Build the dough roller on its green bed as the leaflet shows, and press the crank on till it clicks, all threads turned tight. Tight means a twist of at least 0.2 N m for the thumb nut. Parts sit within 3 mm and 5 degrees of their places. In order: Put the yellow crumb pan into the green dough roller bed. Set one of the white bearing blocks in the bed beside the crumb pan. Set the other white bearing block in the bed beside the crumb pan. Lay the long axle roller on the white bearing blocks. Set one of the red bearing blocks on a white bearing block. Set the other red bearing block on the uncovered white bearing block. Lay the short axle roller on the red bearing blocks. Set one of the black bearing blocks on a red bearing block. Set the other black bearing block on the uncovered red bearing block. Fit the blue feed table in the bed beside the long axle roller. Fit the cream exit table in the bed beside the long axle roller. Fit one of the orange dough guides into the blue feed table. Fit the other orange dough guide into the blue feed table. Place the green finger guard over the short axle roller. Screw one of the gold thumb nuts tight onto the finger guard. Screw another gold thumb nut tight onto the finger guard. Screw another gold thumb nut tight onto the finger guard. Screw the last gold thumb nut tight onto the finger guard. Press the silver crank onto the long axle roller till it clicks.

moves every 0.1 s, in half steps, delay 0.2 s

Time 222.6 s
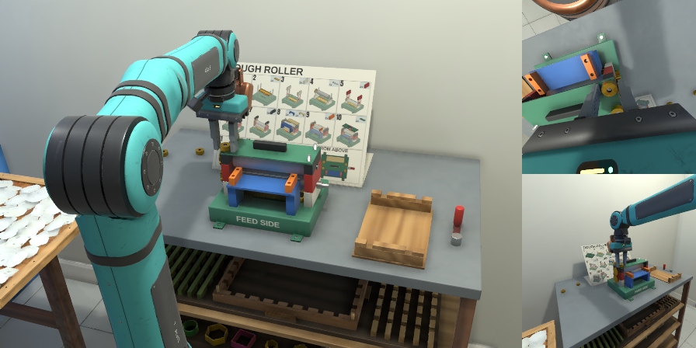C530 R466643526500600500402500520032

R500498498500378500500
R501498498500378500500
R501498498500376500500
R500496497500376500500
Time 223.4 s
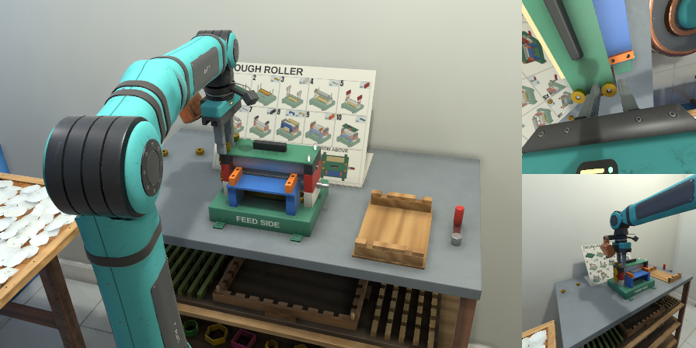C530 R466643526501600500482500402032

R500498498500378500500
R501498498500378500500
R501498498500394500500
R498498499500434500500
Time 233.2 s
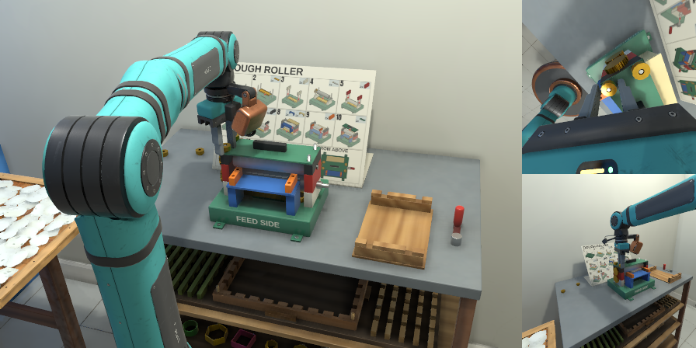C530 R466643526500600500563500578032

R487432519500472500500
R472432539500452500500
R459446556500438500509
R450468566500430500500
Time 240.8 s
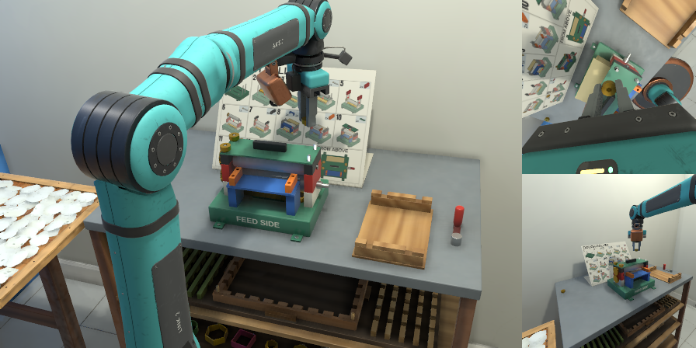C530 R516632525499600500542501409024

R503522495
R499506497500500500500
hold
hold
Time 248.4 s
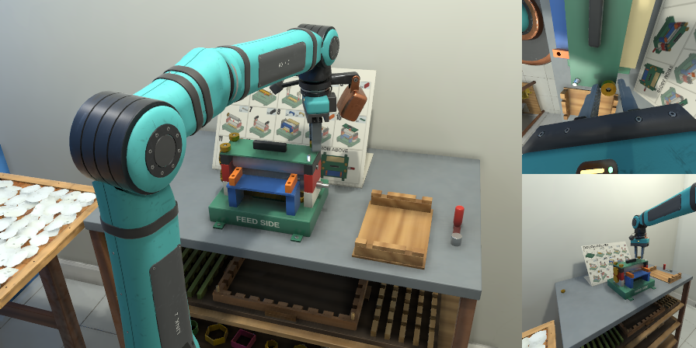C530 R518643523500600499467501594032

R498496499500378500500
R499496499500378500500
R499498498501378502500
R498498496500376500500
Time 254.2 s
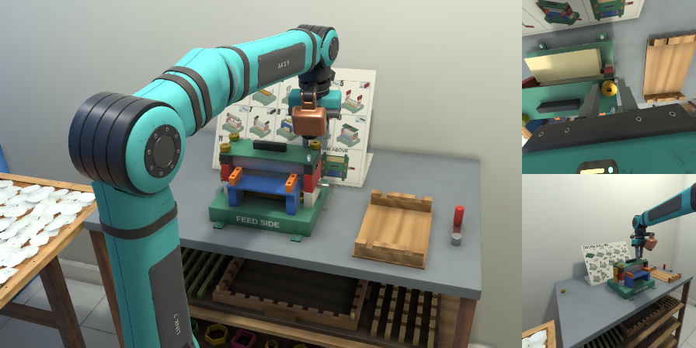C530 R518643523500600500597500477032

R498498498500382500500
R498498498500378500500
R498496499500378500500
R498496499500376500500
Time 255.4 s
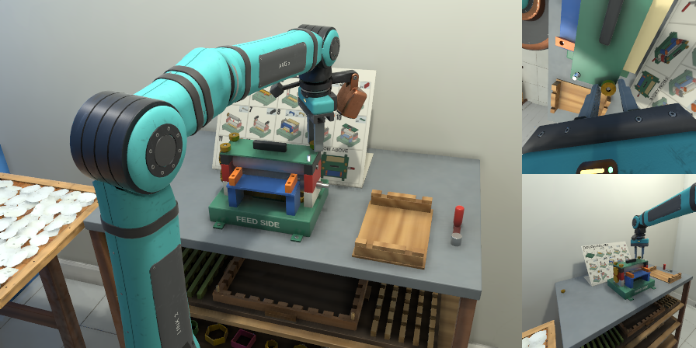C530 R518643523500600499458500591032

R499498499501376499500
R498496497500376500500
R498496496500378500500
R498498499500378500500
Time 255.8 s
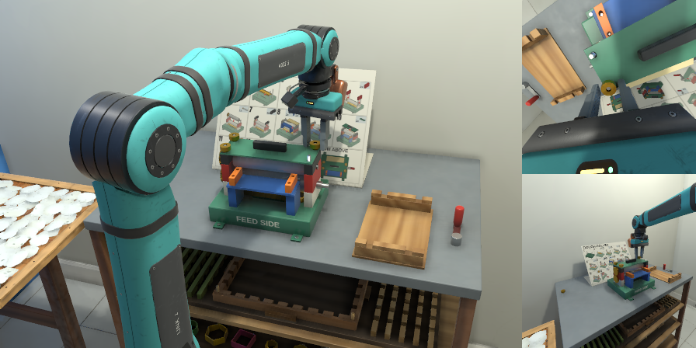C530 R518643523500600500403500523032

R498498498500378500500
R498498500500378500500
R498496499499378502500
R498496499499376502500
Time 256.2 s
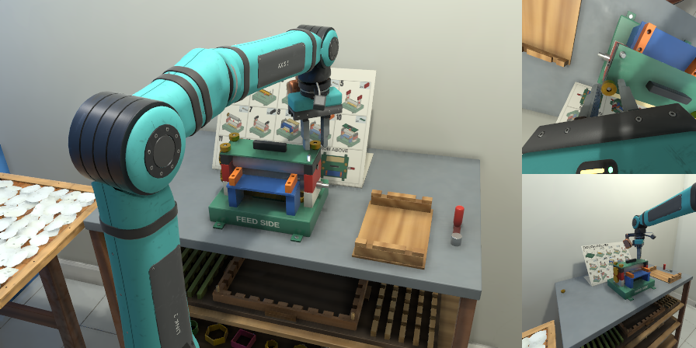C530 R518643523501600500415500447032

R500498497500376500500
R498498497500378500500
R498498496500378500500
R498498498500378500500
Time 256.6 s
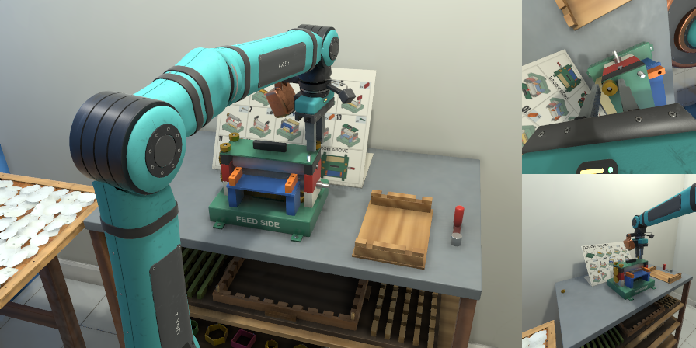C530 R518643523500600500469500405032

R498498498500378500500
R498496500500400500500
R498496499500442500500
R498498499500504500481
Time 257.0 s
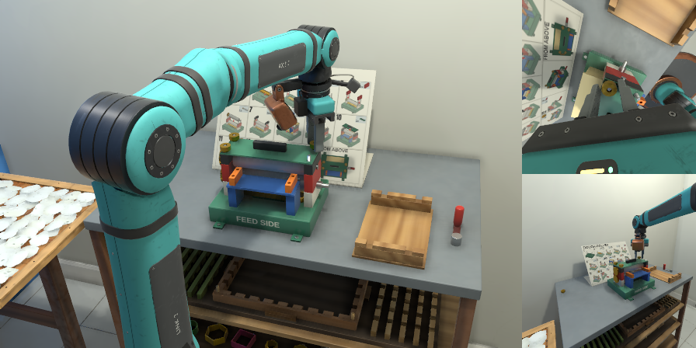C530 R518643523500600500552500414032

R500498497500564500500
R499498497500604500500
R496498498500620500500
R496498499500622500500
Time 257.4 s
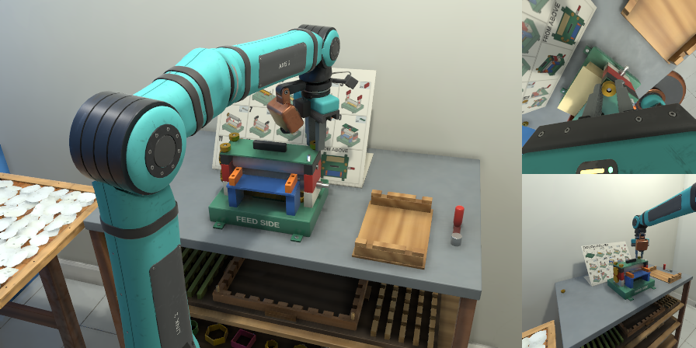C530 R518643523500600500537500407023

R496498500500622500500
R498498500500622500500
R498498501500624500500
R497498499500624500500
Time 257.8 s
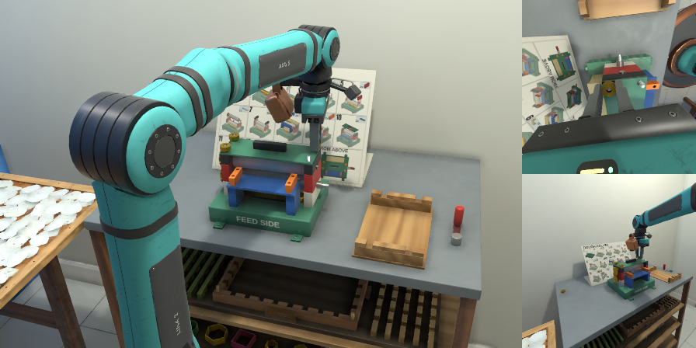C530 R518643523500600500451500413023

R497498500500624500500
R497498500500622500500
R497498501500622500500
R498498501500622500500
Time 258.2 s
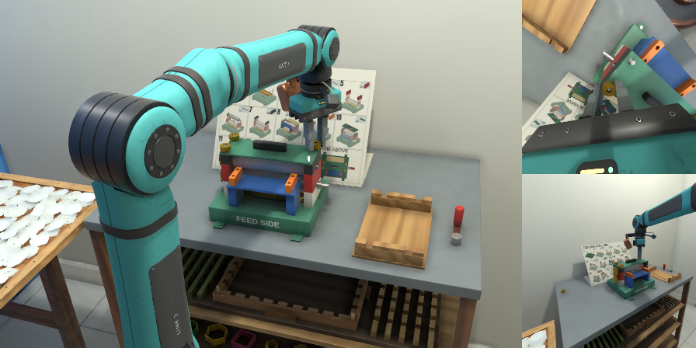C530 R518643523500600500403500474023

R498498502500622500500
R498498502502624500500
R499498503502624499500
R500498500502622499500
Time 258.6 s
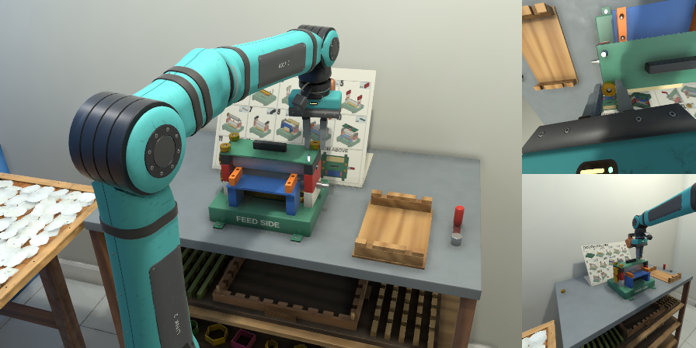C530 R518643523500600499409500542023

R500498500501622499500
R500498500501622498500
R500498500501624498500
R500498500500624498500
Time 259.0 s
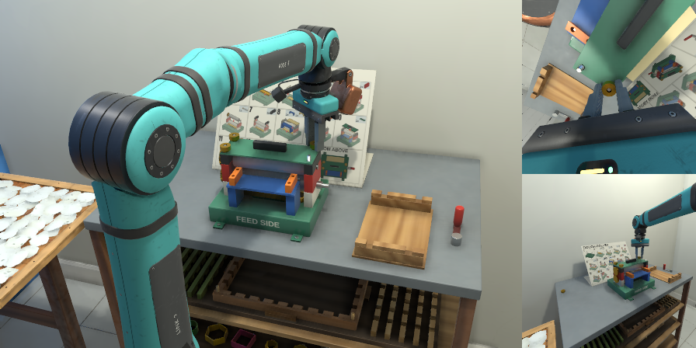C530 R518643523500600500467500594023

R500498500500622498500
R500498500500622500500
R500498500500622500500
R499498498500624500500
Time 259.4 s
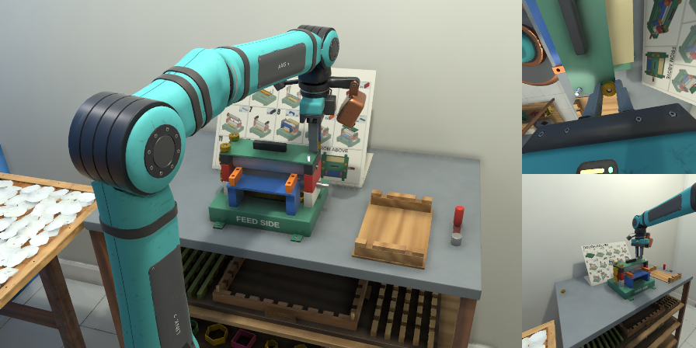C530 R518643523500600500553500585023

R500498497500624500500
R500498497500624500500
R499498497500622500500
R498498498500598500500
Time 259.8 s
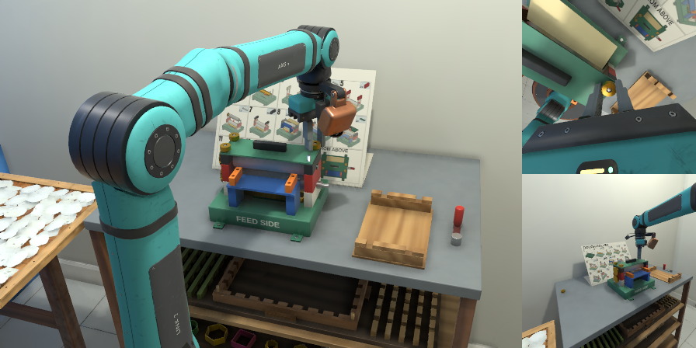C530 R518643523500600500598500521023

R498498498500556500500
hold
hold
hold
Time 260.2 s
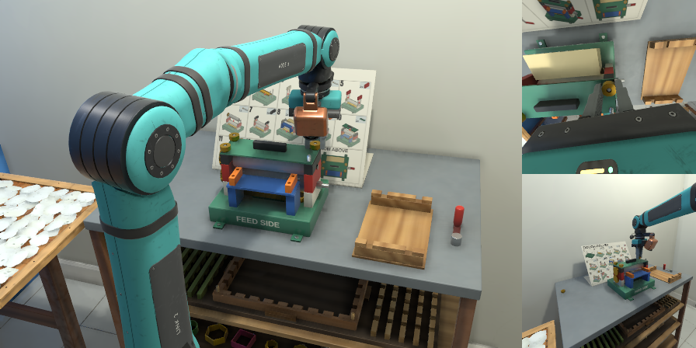C530 R518643523500600500597500477023

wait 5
R497498497500500500510
R497498497500500500509
hold
hold
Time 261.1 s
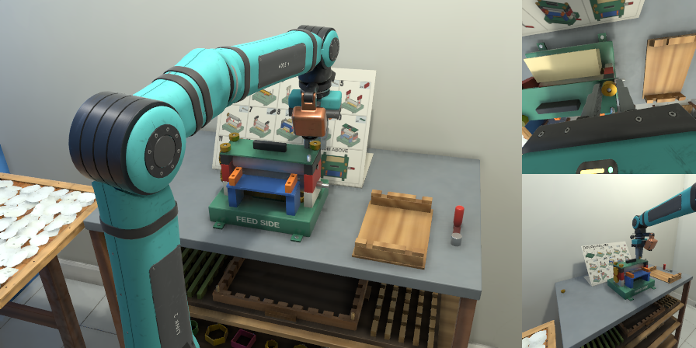C530 R518643523500600500597500477032

R498496499500476500500
R498496499500434500500
R498498498500398500500
R498498498500382500500
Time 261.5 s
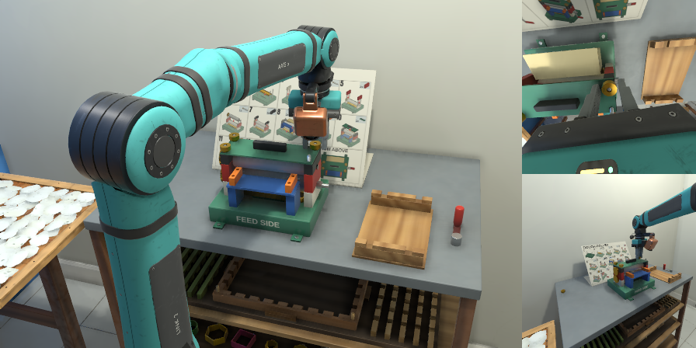C530 R518643523500600500600500493032

R498498498500378500500
R499496497500378500500
R499498497501376498500
R498498499501376498500
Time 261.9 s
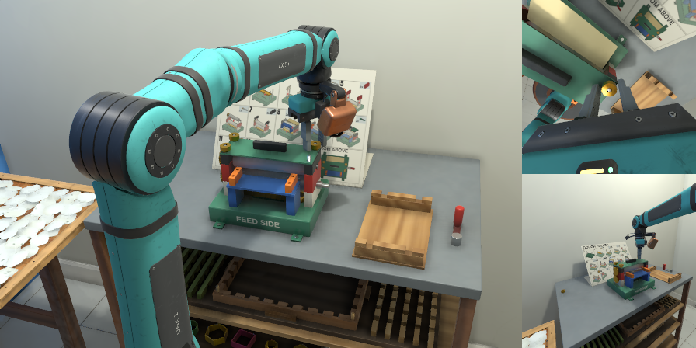C530 R518643523499600500576501565032

R499498498500376500500
R497496499500378500500
R498498499500378500500
R498498498502378500500
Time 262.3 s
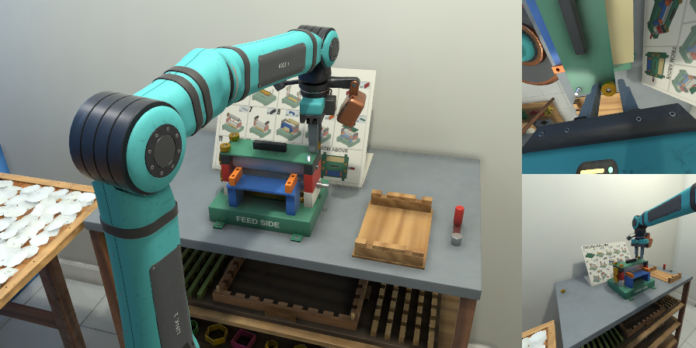C530 R518643524500600499506501600032

R498498498502378500500
R499496497500378500500
R499496497501376498500
R499498499501376499500
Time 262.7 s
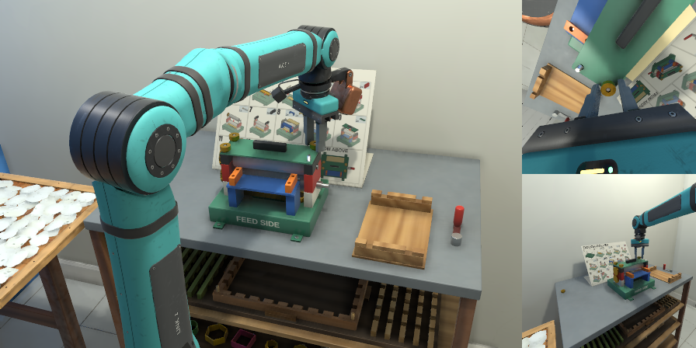C530 R518643523500600500426500567032

R498498497500378500500
R497498497500378500500
R498496499500378500500
R498496498500376500500
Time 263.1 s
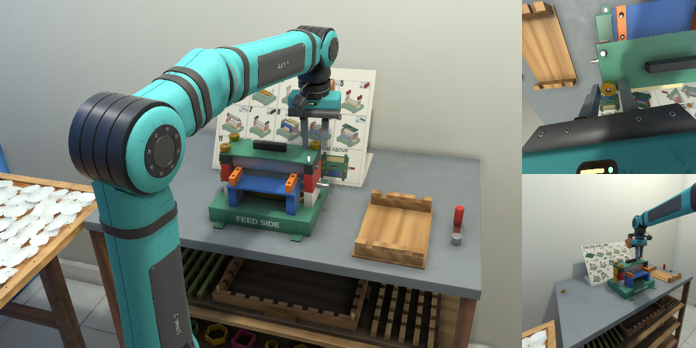C530 R518643523500600500400500504032

R498496498500400500500
R499498497500444500500
R499498497500502500481
R498498499500556500500
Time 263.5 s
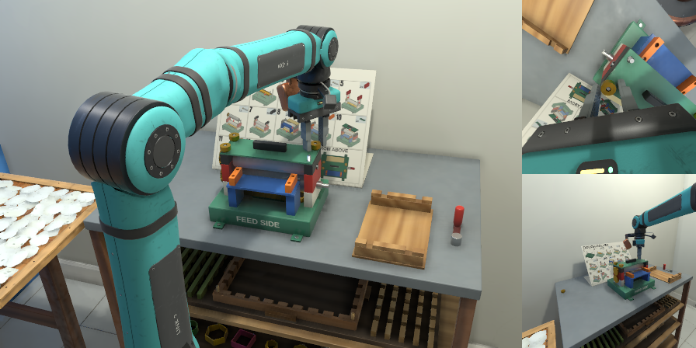C530 R518643523500600500417500444032

R498498499500592500500
R498498499500608500500
R499498498502612501500
R498496498502612500500
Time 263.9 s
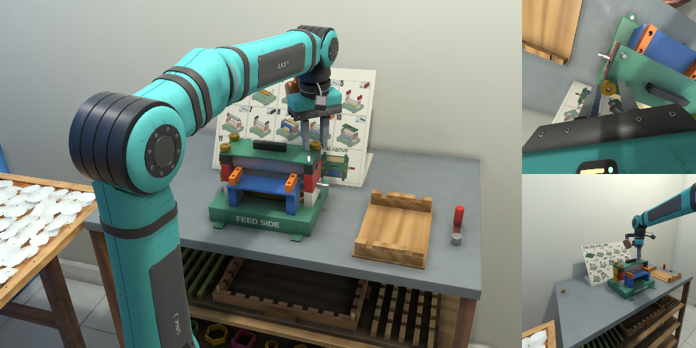C530 R518643523500600500401500488026

R498498498500612500500
R497498497500612500500
R497498497500612500500
R496498498500610500500
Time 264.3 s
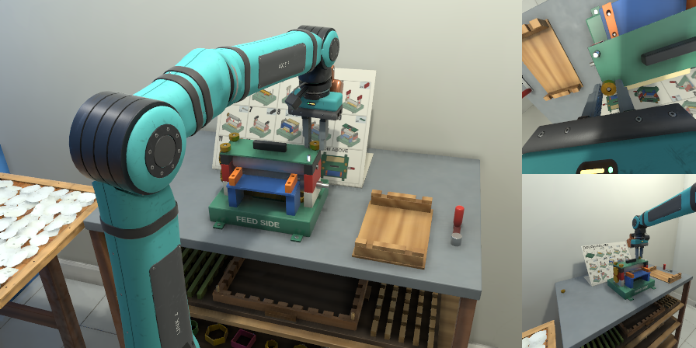C530 R518643523500600500418500557025

R496498499500610500500
R497498498500612500500
R496496498500612500500
R496498499500612500500
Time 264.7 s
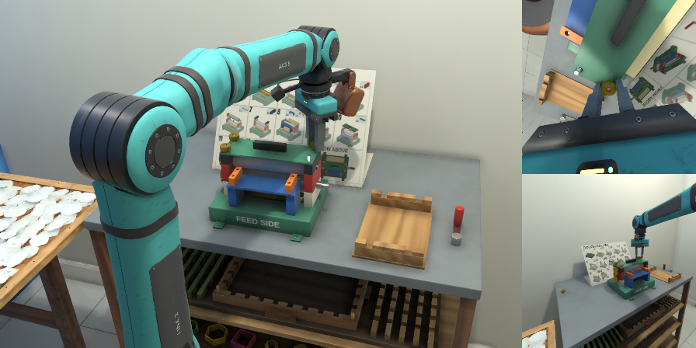C530 R518643523500600500476500597025

R496498500500610500500
R496498499500610500500
R496498499500590500500
R496496500500552500500
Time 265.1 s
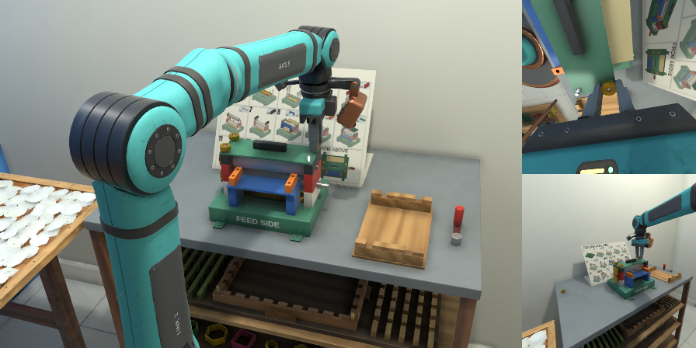C530 R518643523500600500546500589025

hold
hold
hold
R496498501501540502500
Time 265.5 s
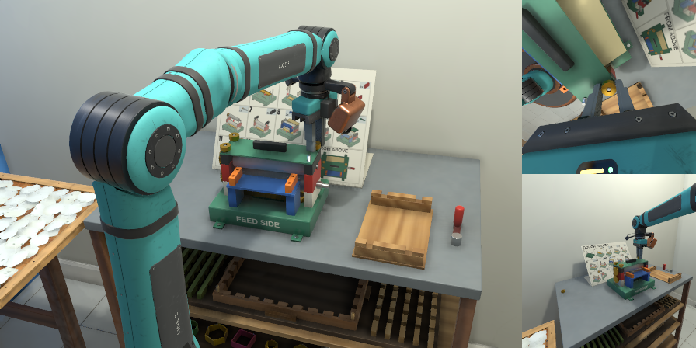C530 R518643523500600499565500576025

R496498501501574502500
R497498500500568500500
R500498497500534500500
hold
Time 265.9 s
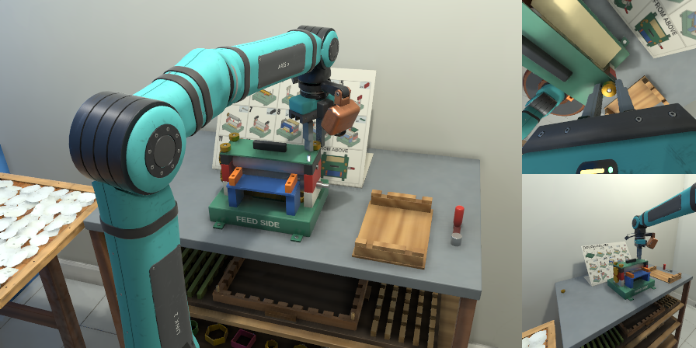C530 R518643524500600500586500551024

hold
hold
R497498496500534500500
R497498496500562500500
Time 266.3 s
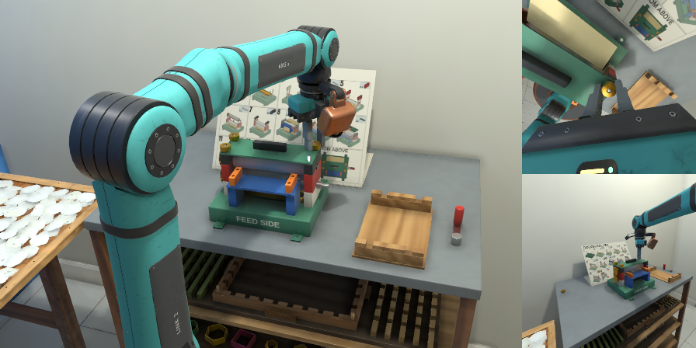C530 R518643524500600500588500547023

R497498496500556500500
hold
R499498498500500500500
hold
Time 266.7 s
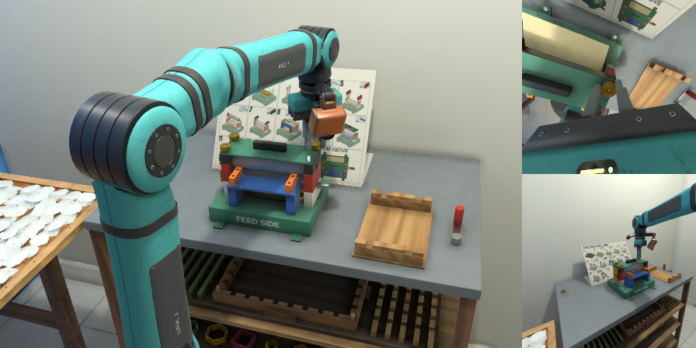C530 R518643524500600500598500521023

hold
hold
hold
R498498498500498500510
R498498498500498500509
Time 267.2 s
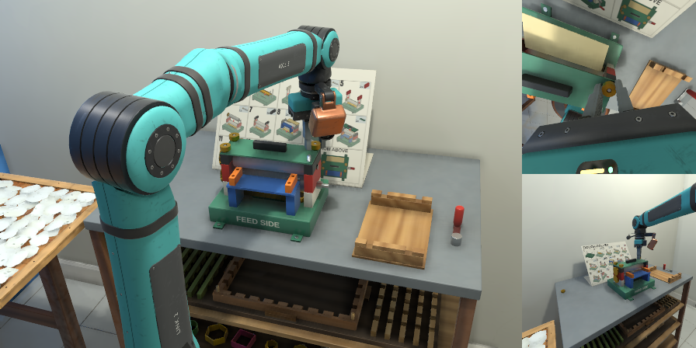C530 R518643524500600500597500522023

hold
hold
hold
R498486500
R496472499
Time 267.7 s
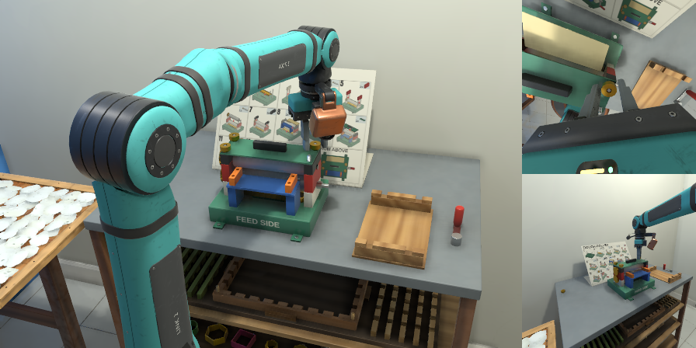C530 R518643524500600500597500523032

R486448505500494500500
R470426515500484500500
R442422533500472500500
R416440549500464500509
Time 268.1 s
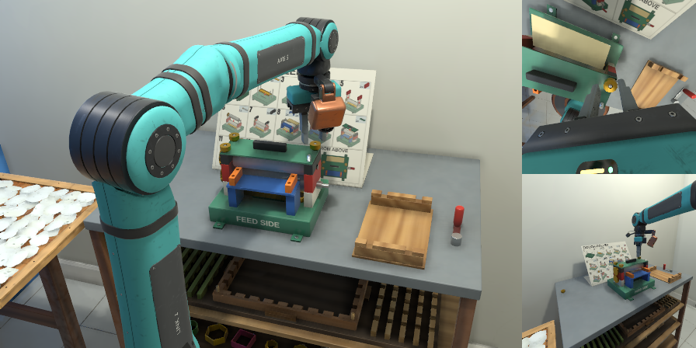C530 R516635525500600500596500527032

R400466559500456500500
R395486563500452500500
R394498562502448501500
R396508561502446501500
